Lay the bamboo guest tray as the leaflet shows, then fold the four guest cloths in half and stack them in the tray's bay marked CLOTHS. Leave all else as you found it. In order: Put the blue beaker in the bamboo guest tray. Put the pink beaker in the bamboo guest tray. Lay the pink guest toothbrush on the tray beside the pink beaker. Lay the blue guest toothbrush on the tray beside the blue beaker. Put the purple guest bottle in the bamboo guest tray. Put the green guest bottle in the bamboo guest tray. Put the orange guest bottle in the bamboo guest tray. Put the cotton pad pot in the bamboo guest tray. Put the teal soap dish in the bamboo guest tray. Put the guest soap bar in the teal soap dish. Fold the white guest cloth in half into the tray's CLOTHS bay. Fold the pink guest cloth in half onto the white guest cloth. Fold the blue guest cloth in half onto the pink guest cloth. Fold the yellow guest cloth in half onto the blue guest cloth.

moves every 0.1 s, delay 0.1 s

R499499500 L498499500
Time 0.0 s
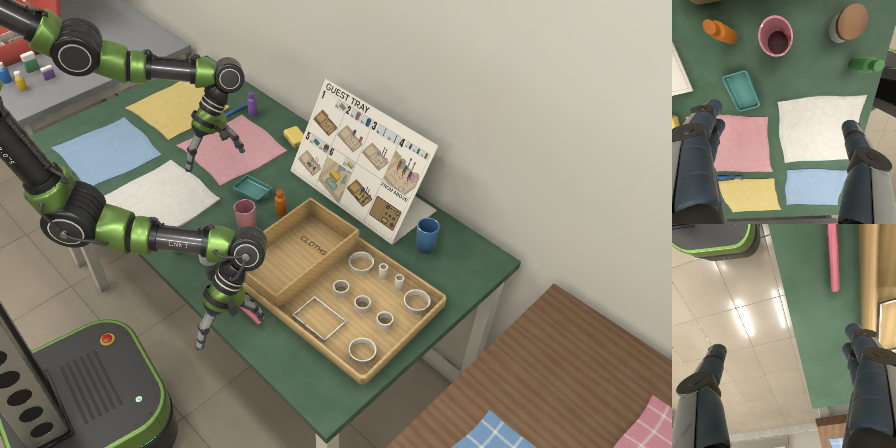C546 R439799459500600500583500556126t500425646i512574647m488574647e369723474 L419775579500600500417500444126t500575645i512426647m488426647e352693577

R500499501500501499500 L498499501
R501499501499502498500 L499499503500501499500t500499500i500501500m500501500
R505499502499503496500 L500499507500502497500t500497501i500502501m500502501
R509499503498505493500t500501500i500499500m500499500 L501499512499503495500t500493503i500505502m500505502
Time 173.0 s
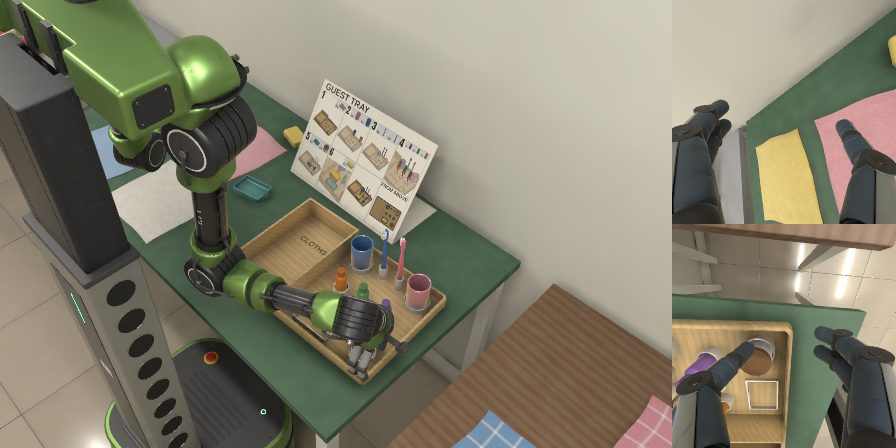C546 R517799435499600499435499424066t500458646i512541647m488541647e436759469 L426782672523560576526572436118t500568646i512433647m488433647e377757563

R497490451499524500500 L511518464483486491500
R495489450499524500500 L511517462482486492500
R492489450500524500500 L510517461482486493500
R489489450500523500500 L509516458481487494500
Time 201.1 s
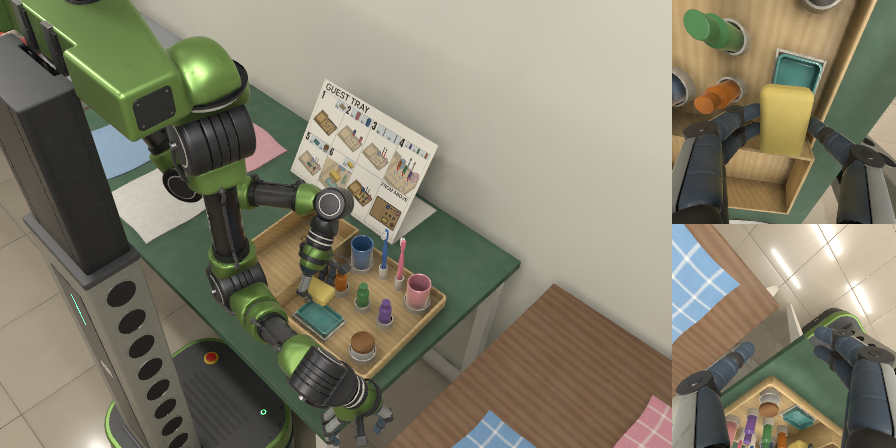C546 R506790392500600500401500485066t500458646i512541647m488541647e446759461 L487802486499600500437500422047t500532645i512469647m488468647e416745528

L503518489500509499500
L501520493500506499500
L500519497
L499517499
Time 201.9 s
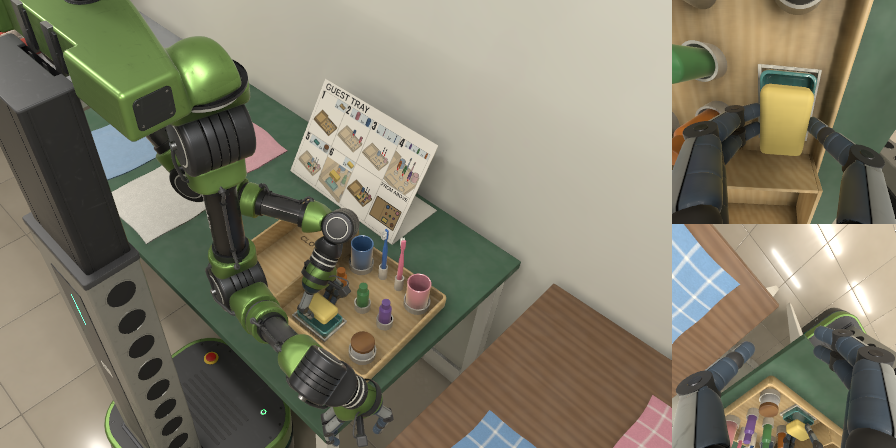C546 R506790392500600500401500485066t500458646i512541647m488541647e446759461 L488812483500600500430500428047t500532645i512469647m488468647e420742525

hold
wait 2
L499501500
L499504499
L499505499
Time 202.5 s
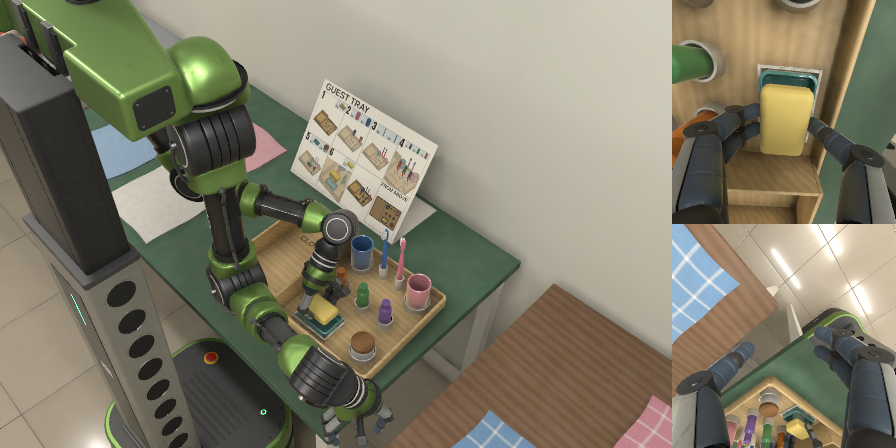C546 R506790392500600500401500485066t500458646i512541647m488541647e446759461 L489813483500600500430500428047t500532645i512469647m488468647e420742525

L499506499
L499506500
L499506500
L499506500
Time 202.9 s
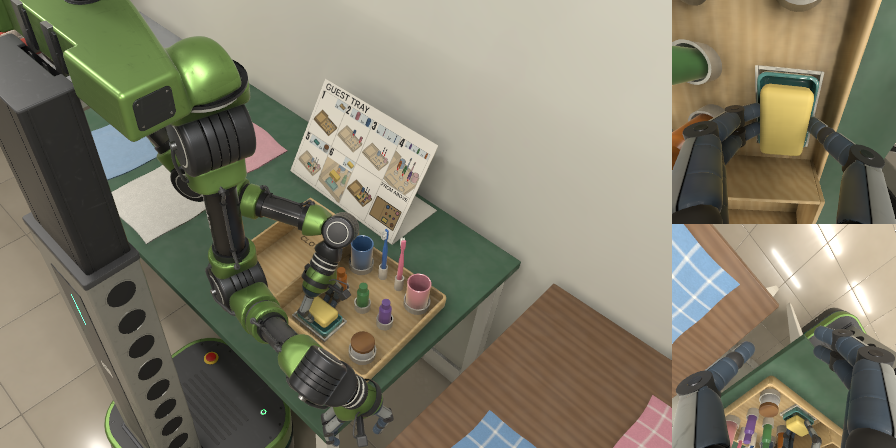C546 R506790392500600500401500485066t500458646i512541647m488541647e446759461 L489815483500600500430500428047t500532645i512469647m488468647e421741524

L499507500
L498507500i500511498m500511497
L498499500
hold
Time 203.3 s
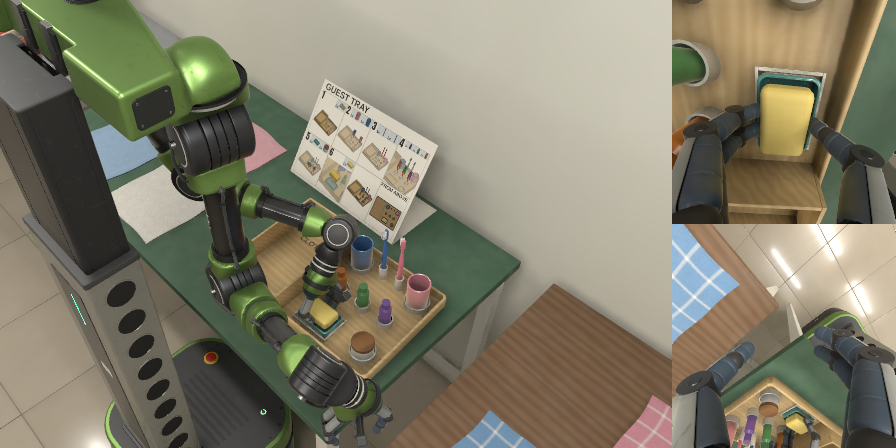C546 R506789392500600500401500485066t500458646i512541647m488541647e446759461 L489816483501600500430501428047t500533645i512469646m488469646e422741524

hold
hold
hold
hold
Lt500490498i500508499m500508499
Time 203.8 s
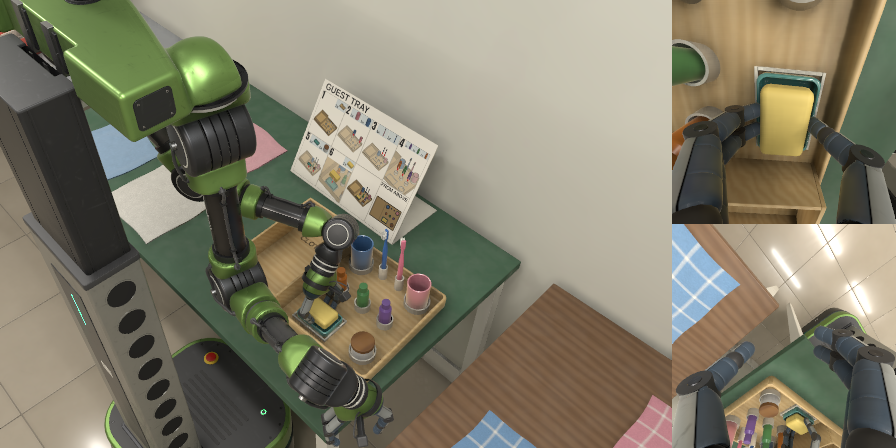C546 R506790392500600500401500485066t500458646i512541647m488541647e446759461 L489816483500600500430500428047t500533645i512469647m488469646e421741524

L499498500t500497500i500502500m500502500
Lt500501500i500499500m500499500
Lt500502500i500498500m500498500
Lt500503500i500497500m500497500
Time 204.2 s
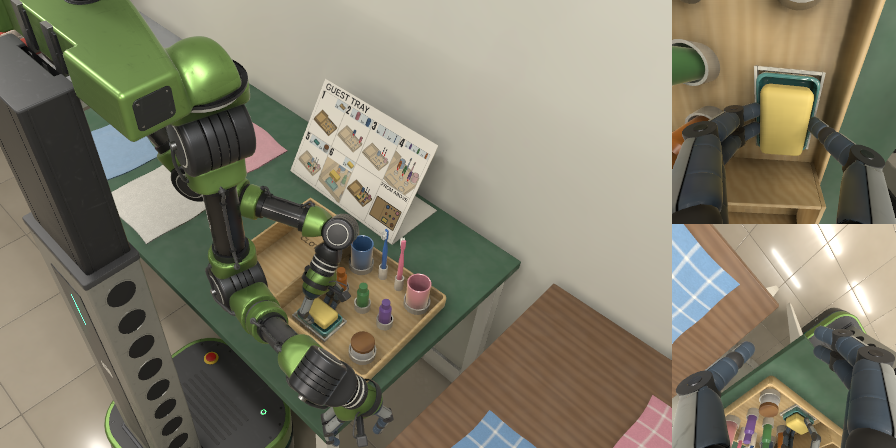C546 R506790392500600500401500485066t500458646i512541647m488541647e446759461 L489816483500600500430500428051t500535645i512467647m488467647e421741524

Lt500504500i500495500m500496500
Lt500505500i500495500m500495500
hold
hold
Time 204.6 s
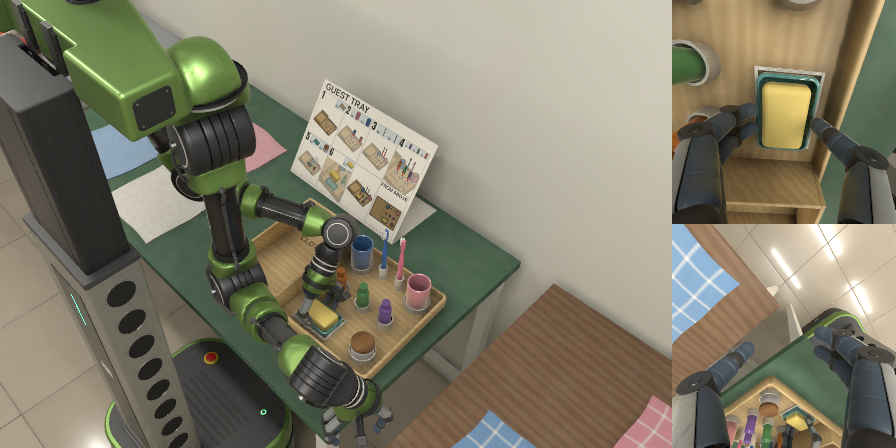C546 R506790392500600500401500485066t500458646i512541647m488541647e446759461 L489816483500600500430500428061t500539645i512462647m488462647e421741524

R499499499499499500500 L499497500
R500500498497497500500 L499493500
R502500496495495500500 L498486501
R503500494492492501500 L498479501
R505500492490489501500 L498472502500498500500
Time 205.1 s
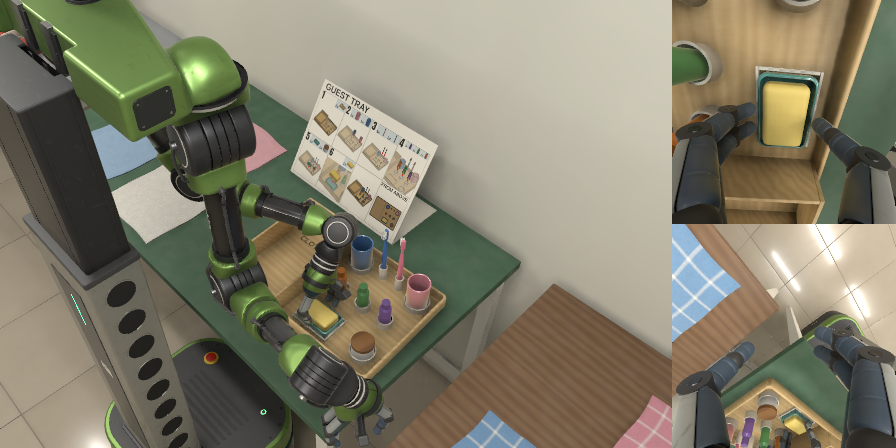C546 R507790392500600496402499481066t500458646i512541647m488541647e446759461 L489813483500600500430500428061t500540645i512462647m488462647e420742525

R507500490487486501500 L497468504500497500500
R508500489486484501500 L495469510500494501500
R509499489485483501500 L492473515500490501500
R510498489484483501500 L490479522500486500500
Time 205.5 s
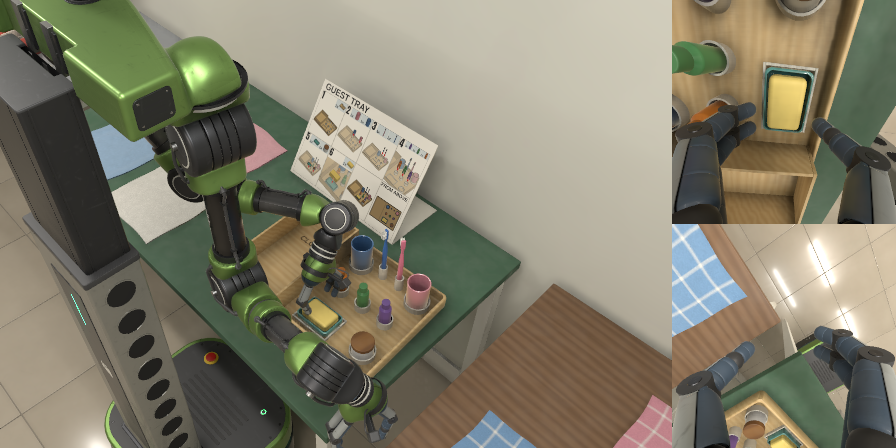C546 R509790388499599484405494469066t500458646i512541647m488541647e447759460 L488805484500600500433500426061t500540645i512462647m488461647e418743526

R511497490484483502500 L487485528500482500500
R511497491484483502500 L485490532500479500500
R512496491485483502500 L484492534500478500500
R513496491485482502500 L484493535500477500500
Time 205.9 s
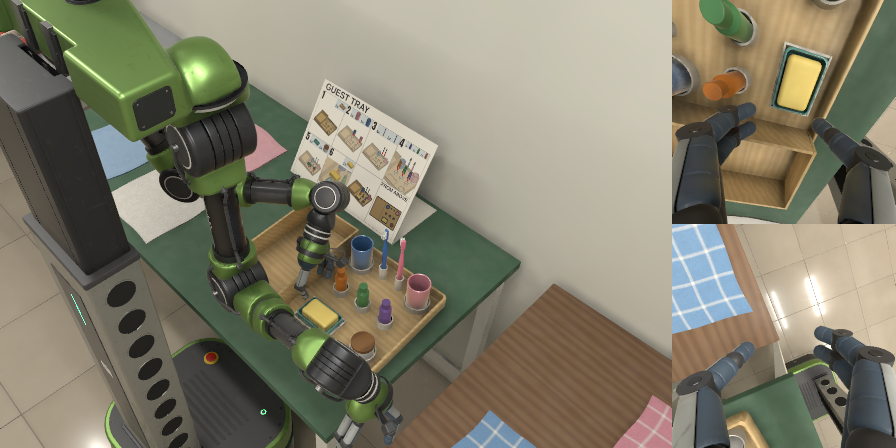C546 R513789384502594465414484451066t500458646i512541647m488541647e447759461 L484799494500600500450500413061t500540645i512462647m488461647e408750533

R514495492485482502500 L484493535500477500500
R515495493485482502500 L484493535500477500500
R515494494485482502500 L483494535500477500500
R515494495485482502500 L483494535500477500500
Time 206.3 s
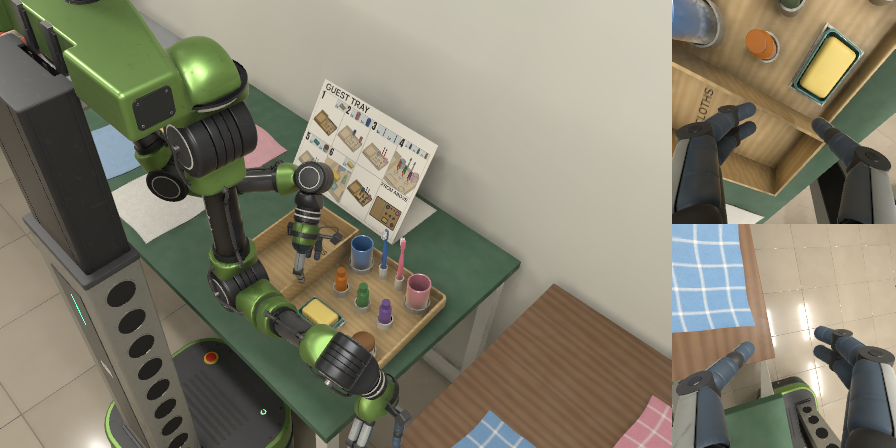C546 R518788381508587451426472439066t500458646i512541647m488541647e447759461 L480797505500600500474500403061t500540645i512462647m488461647e399754538

R515493496486482502500 L483494535500477500500
R516493497486482502500 L484493535500477500500
R517492497486482502500 L484493536500477500500
R517492498486482502500 L483494537501477500500
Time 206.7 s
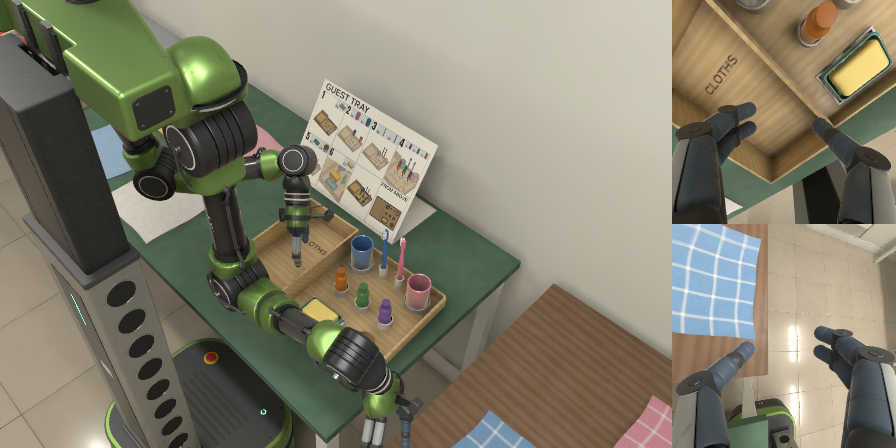C546 R523786380516579441439461431066t500458646i512541647m488541647e447759461 L475795515500600499497499400061t500540645i512462647m488461647e391757541

R517492500486481503500 L481496537501476500500
R517492501486481503500 L479497538501476500500
R518492502486481503500 L478498539500477500500
R518492503486481503500 L476500541500477500500
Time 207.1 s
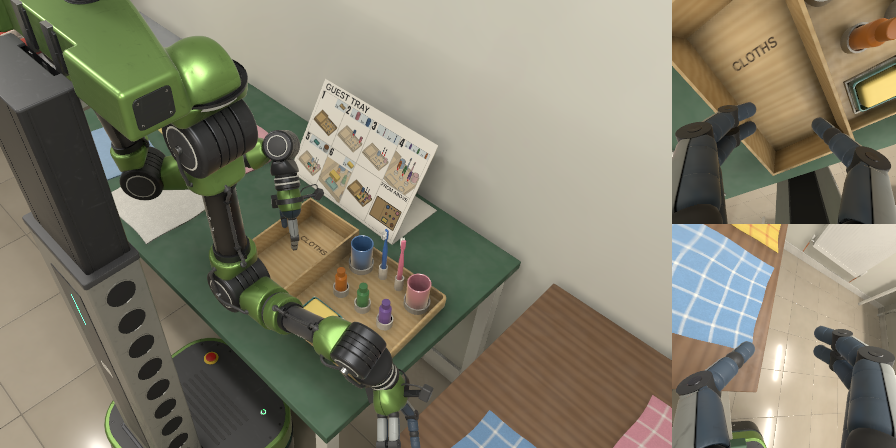C546 R530783379528569433457447427066t500458646i512541647m488541647e447759461 L469794529500600500526500404061t500540645i512462647m488461647e379759544

R518492504486482503500 L475501542500477500500
R518492506486482503500 L474502543501477500500
R518491507486481503500 L474502543501477500500
R518492508486481503500 L473502543501477500500
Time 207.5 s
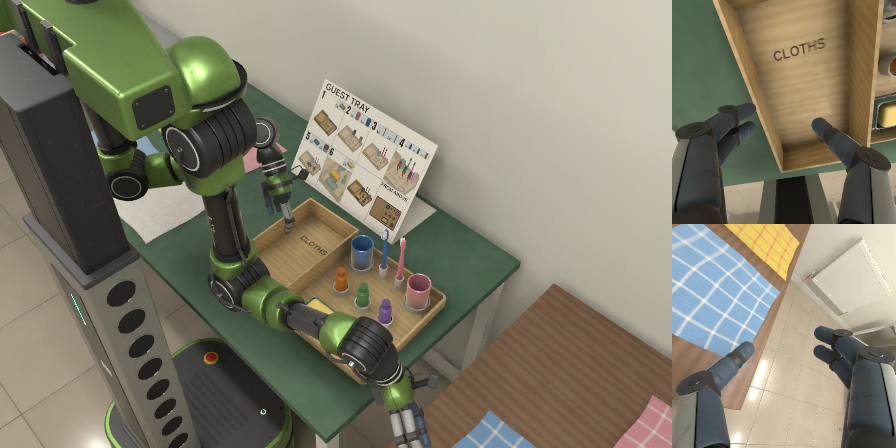C546 R537781380540559430475434429066t500458646i512541647m488541647e447759461 L462794543500600499550499414061t500540645i512462647m488461647e369759543

R518492509487481503500 L473502543501476500500
R518492510487481504500 L473503543501476500500
R518492511487481504500 L473503543500476500500
R518493512487481504500 L474502543500477500500
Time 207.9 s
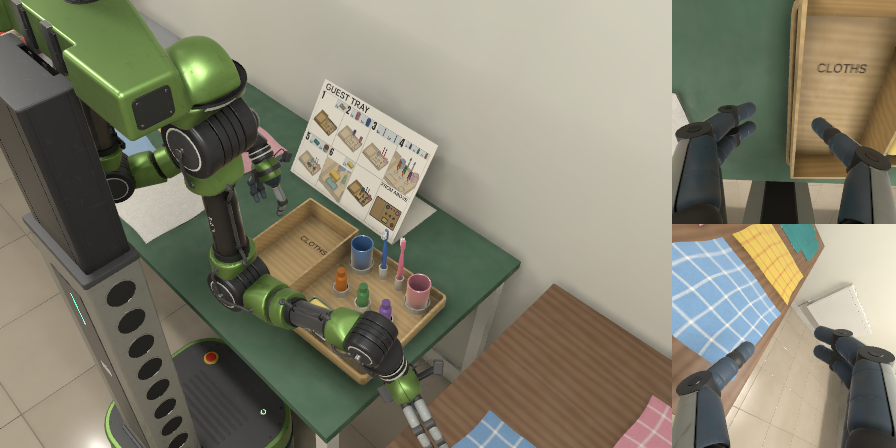C546 R544778383553551432492423437066t500458646i512541647m488541647e448759461 L453795557500600500572499430061t500540645i512462647m488461647e361759540

R518494513487481504500 L473502543501477500500
R517494514487481504500 L474502544501477500500
R517494515487482504500 L473503543501477501500
R516494515487482504500 L473503543501477501500
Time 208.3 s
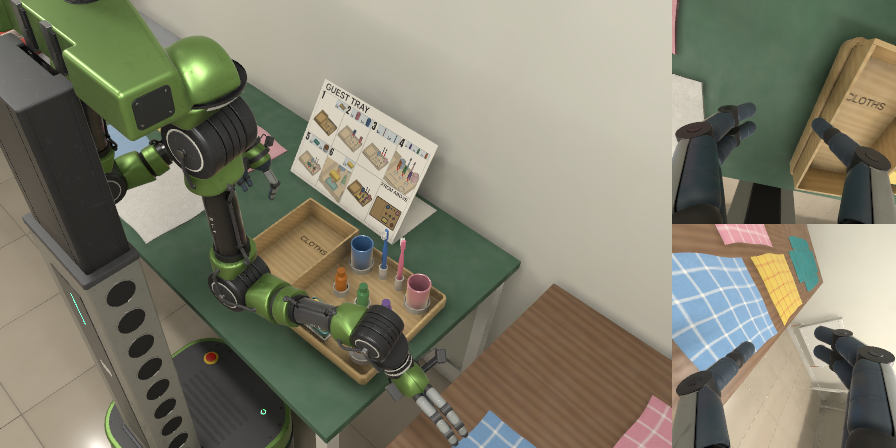C546 R550776387565544438509414449066t500458646i512541647m488541647e448759461 L445796572501600499587499451061t500540645i512462647m488461647e357758536

R516495516487481504500 L473503542501477500500
R515496517487481505500 L472503540501477500500
R514496518487481505500 L471503538501476500500
R514497519487481505500 L470503536501476500500
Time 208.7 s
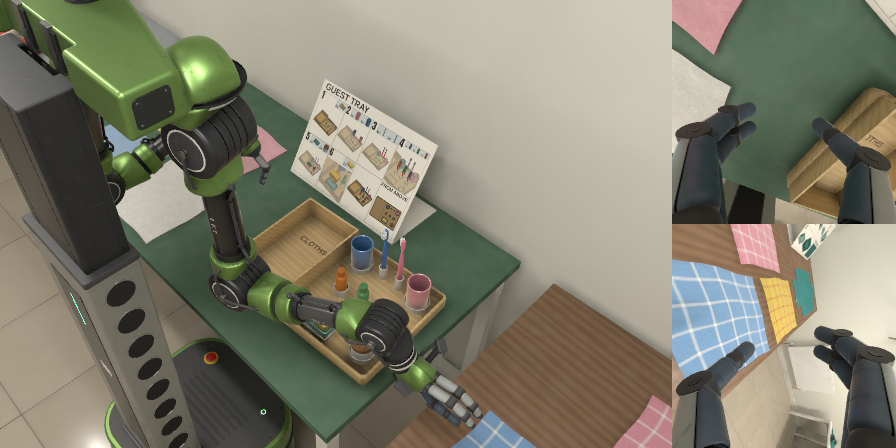C546 R556775393575539446523409465066t500458646i512541647m488541647e448759461 L437797585501600500597499476061t500540645i512462647m488461647e357758532

R513497519487481505500 L469504533500476501500t500499500i500501500m500501500
R512498519487481505500 L468505531500477501500
R512498520487481505500 L467505529501477501500
R511499521487481505500 L467505529501477500500t500496500i500503500m500503500
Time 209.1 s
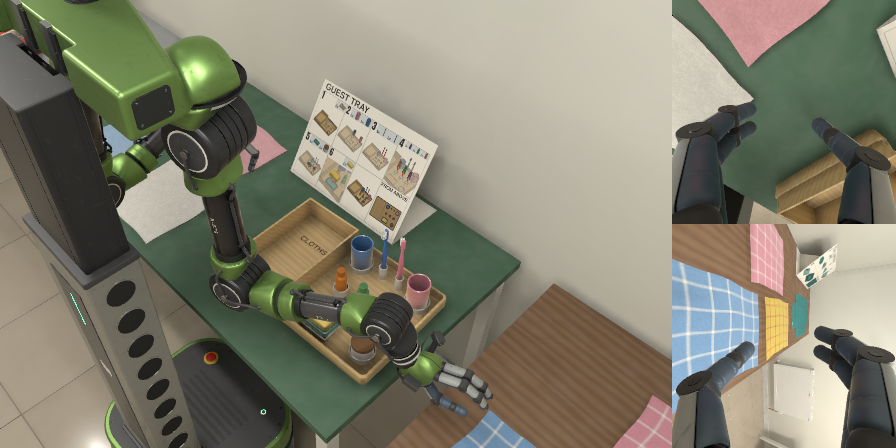C546 R560774398582537456532407483066t500458646i512541647m488541647e448759461 L429798595500600499600500499061t500539645i512462647m488462647e358758529

R511500521487482505500 L467505528501477500500t500499500i500501500m500501500
R510500521487482505500 L467505529501477500500
R509501521487482506500 L467505529500476501500t500501500
R508501521487482506500 L467505529500476501500t500499500
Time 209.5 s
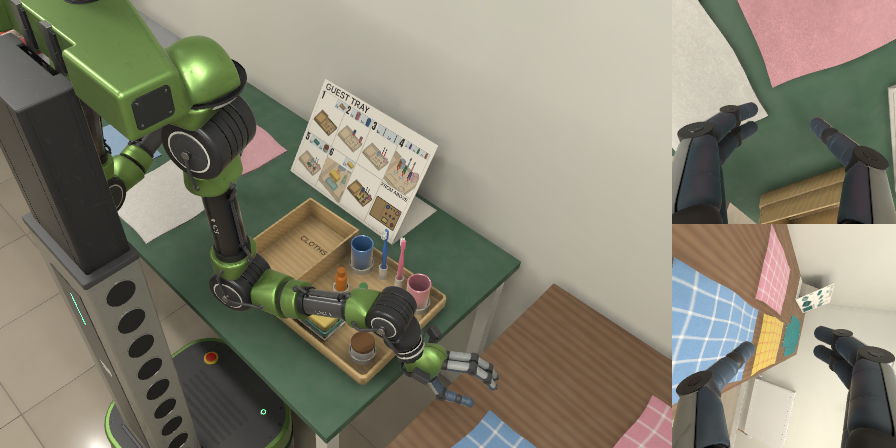C546 R564774405588536468539408504066t500458646i512541647m488541647e448759462 L418800605501600500597499525057t500538645i512463647m488463647e359757526

R507502521488482506500 L467505529501477501500i500501500m500501500
R505502519489484505500 L467505528501477500500t500499500
R504501516491486504500 L468505527501478500500
R502501511493490503500 L472504524500480500500
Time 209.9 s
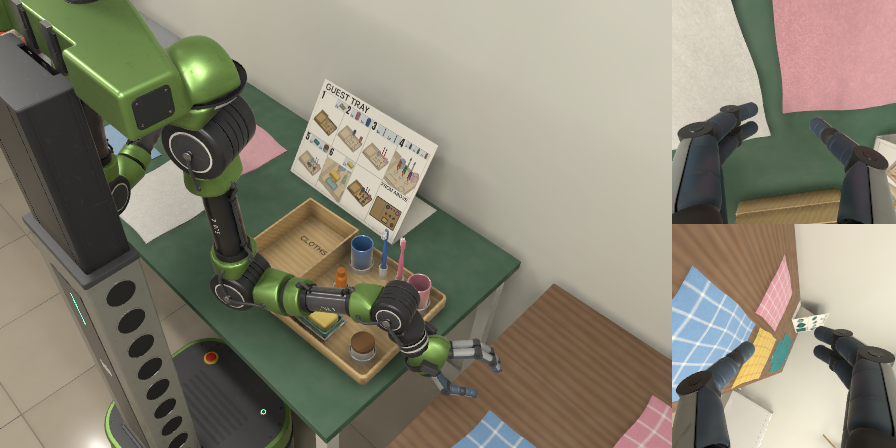C546 R568775413590539482543414527066t500458646i512541647m488541647e448759462 L407802616500600500585500552056t500537645i512464647m488464647e363758526

R501501508495493502500 L476503521501483501500
L482502515500487501500
L487502510500491501500
L492501506
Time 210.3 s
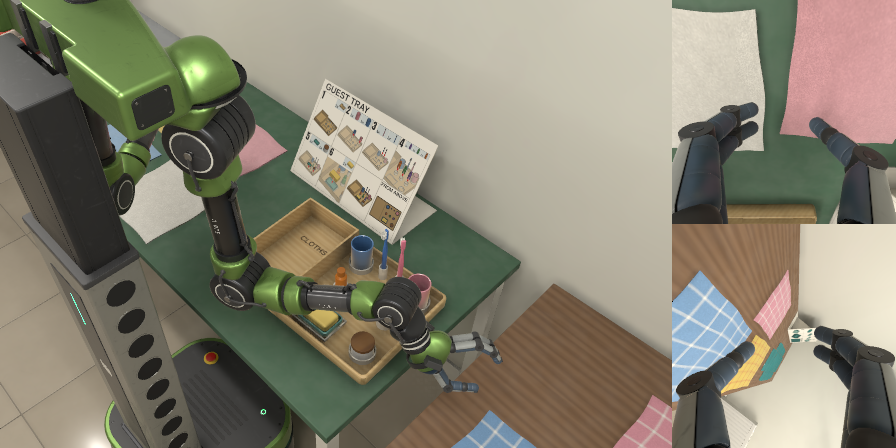C546 R568775416590541487542416534066t500458646i512541647m488541647e448759462 L400803622500600500575500566056t500537645i512464647m488464647e365758527

hold
hold
hold
hold
B497501500
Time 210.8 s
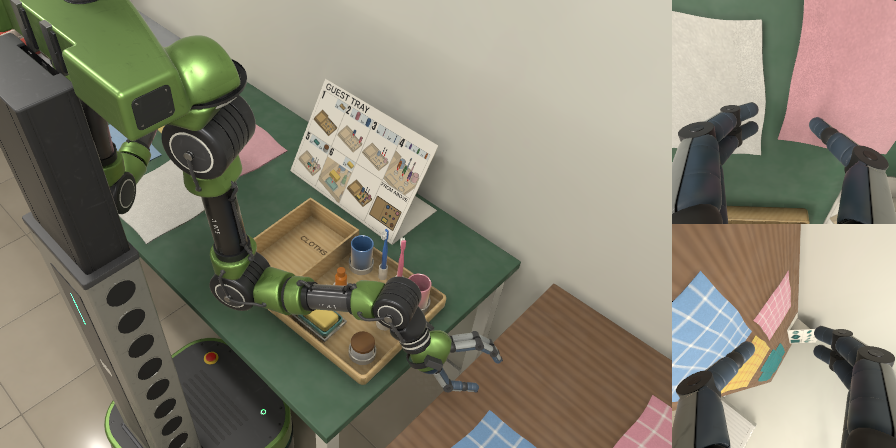C546 R568775416591541487542416535066t500458646i512541647m488541647e448759462 L398803623500600500572500569056t500537645i512464647m488464647e365758528

B487506500
B474511500
B462516500
R493495498 B453520500
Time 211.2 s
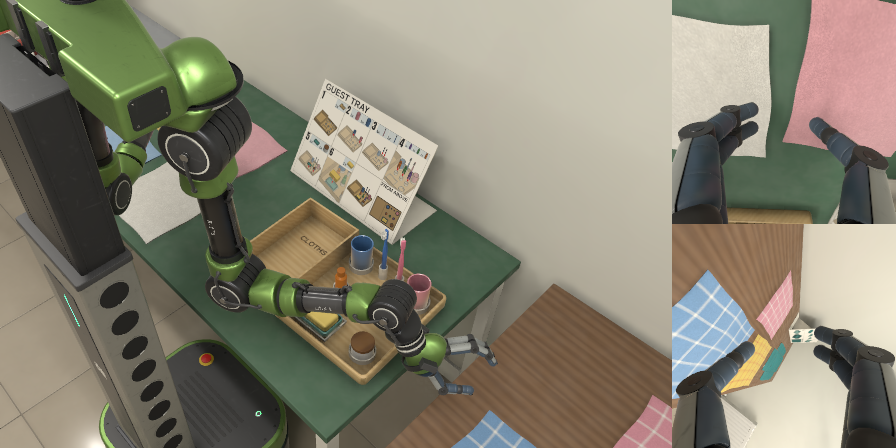C546 R562776414590541487543417535066t500458646i512541647m488541647e438759458 L391803621499600500572501569056t500537645i512464647m488464647e355758524

B447523500
B447523500
B452521500
B460517500
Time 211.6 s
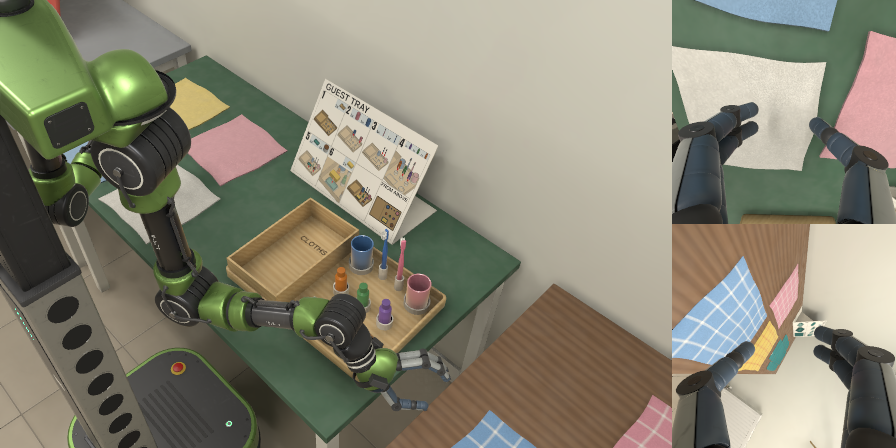C546 R539775405591540487542416535066t500458646i512541647m488541647e420759451 L369803612500600500572500569056t500537645i512464647m488464647e337758517

L503500501500500500500 B470512500
L503500501 B483507500
hold
hold
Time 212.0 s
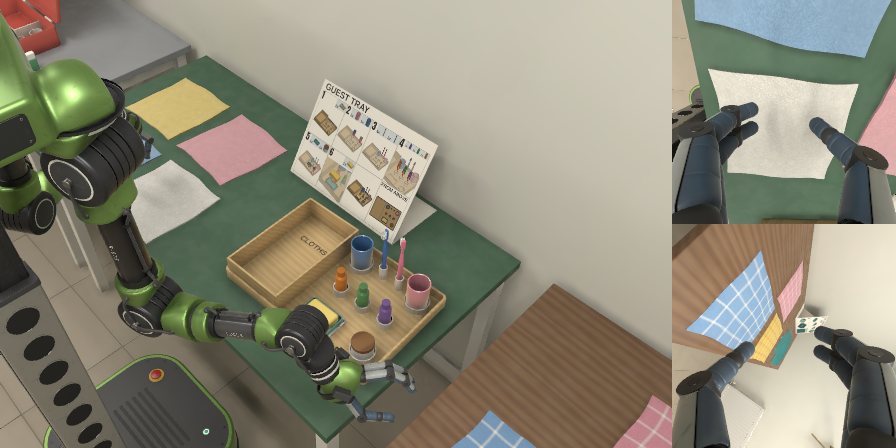C546 R525775400591540487542416535066t500458646i512541647m488541647e406759446 L355803607500600500572500569056t500537645i512464647m488464647e322758512

hold
hold
hold
hold
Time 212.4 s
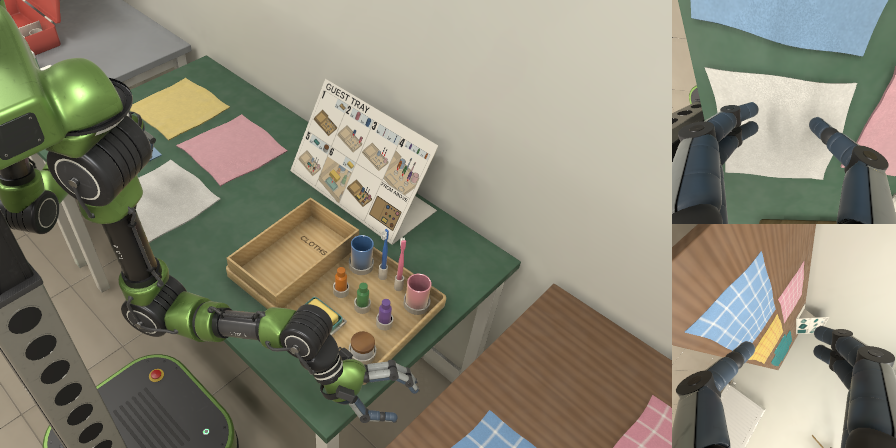C546 R527775401590541487543416535066t500458646i512541647m488541647e406759446 L357803608500600500572500569056t500537645i512464647m488464647e323758512

R498499503499499500500
R501500508499497501500
R502502516497493502500
R502502523496490503500
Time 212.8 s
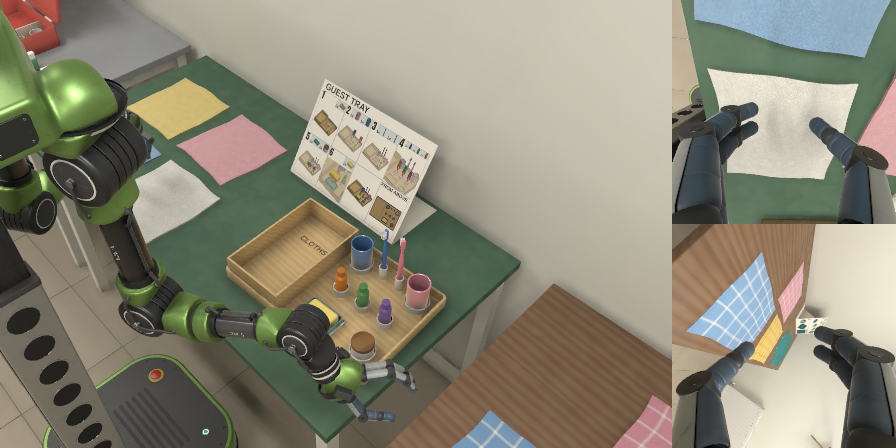C546 R526775402591541489542417536066t500458646i512541647m488541647e406759446 L356803608500600500572500569056t500537645i512464647m488464647e323758512

R502503531494486504500
R501503538492483505500
R501504543491481506500
R500505545491480506500
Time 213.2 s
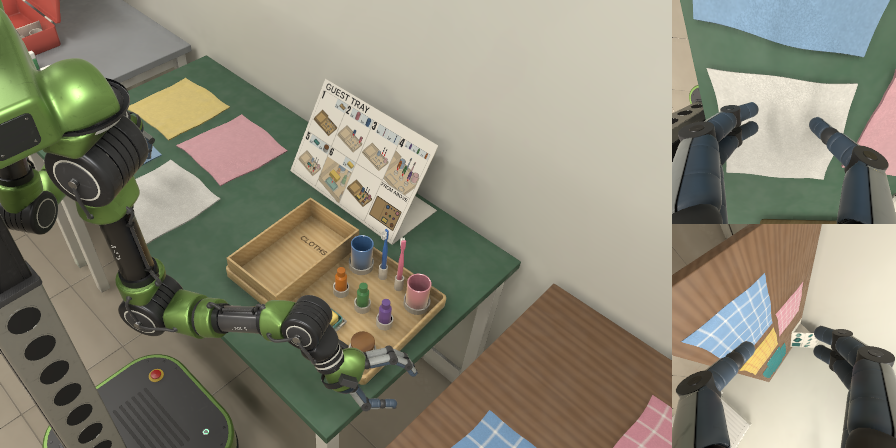C546 R527777413589545500539422549066t500458646i512541647m488541647e405759447 L356803608500600500572500569056t500537645i512464647m488464647e323758512

R498505546491479506500
R496505545490479506500
R494505545490479505500
R493506544490479505500
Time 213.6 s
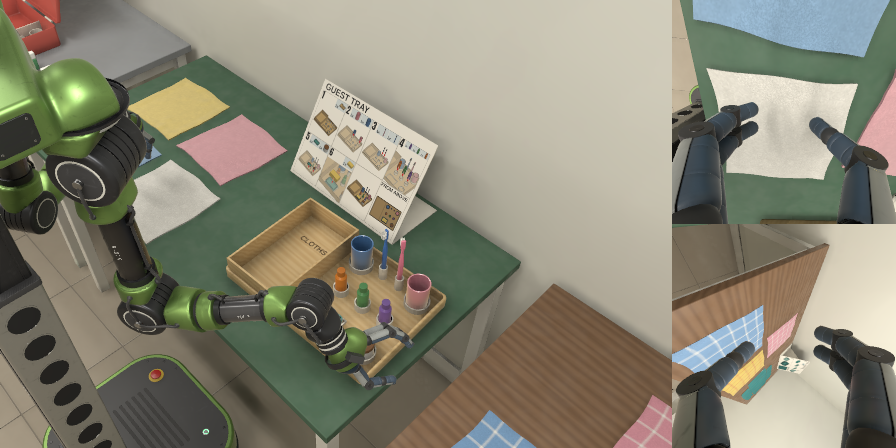C546 R527779428584552514532431565066t500458646i512541647m488541647e403759447 L356803608500600500572500569056t500537645i512464647m488464647e323758512

R491506543490479505500
R490506542490479505500
R489506541490479505500
R487505540490479505500
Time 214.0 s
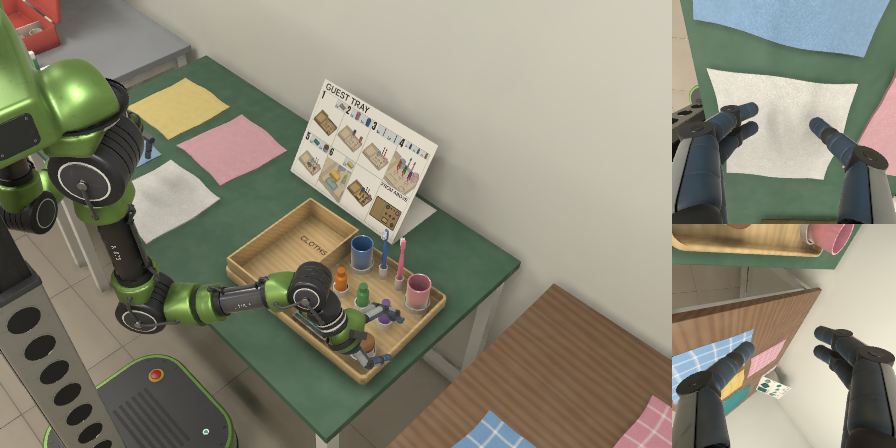C546 R524781442576559527519441578066t500458646i512541647m488541647e402759448 L356803608500600500572500569056t500537645i512464647m488464647e323758512

R486505538490479505500
R484505538490479505500
R483506536490479505500
R482506535489479505500
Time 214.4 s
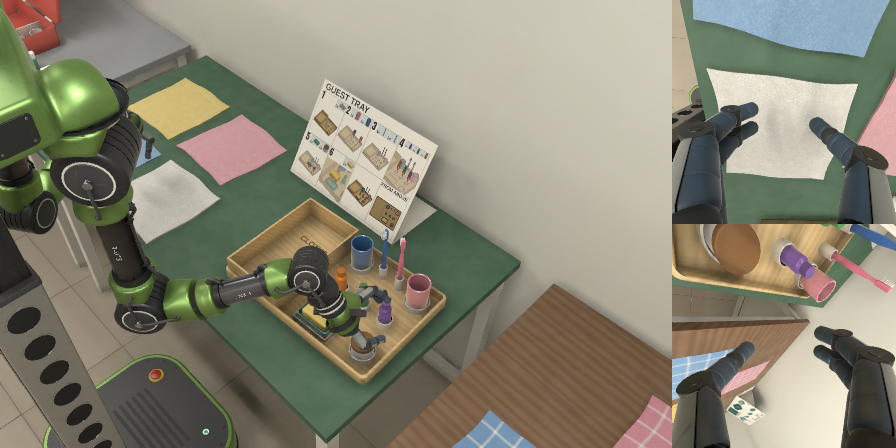C546 R520783456565567536502451587066t500458646i512541647m488541647e401759448 L356803608500600500572500569056t500537645i512464647m488464647e323758512

R481506534489479505500
R480505532489479504500
R479505531489479504500
R478505529489479504500
